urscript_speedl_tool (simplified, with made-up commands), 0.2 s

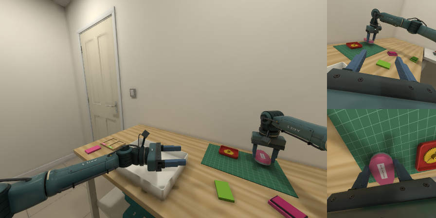R 493 339 483, 7 99 8, -82 1 57, 59. L 64 255 378, 100 0 5, 5 2 -100, 74. Base. Camera 389, 0 19 98, 100 0 0

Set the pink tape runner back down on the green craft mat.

right: speedl(in_tool([-0.009, -0.011, 0.076, -0.03, 0.03, -0.05]), a=5)
right: rq_move(141)
left: speedl(in_tool([0.000, 0.000, 0.000, 0.00, 0.00, 0.00]), a=5)
left: rq_move(84)
set_base([0.000, 0.000, 0.00])
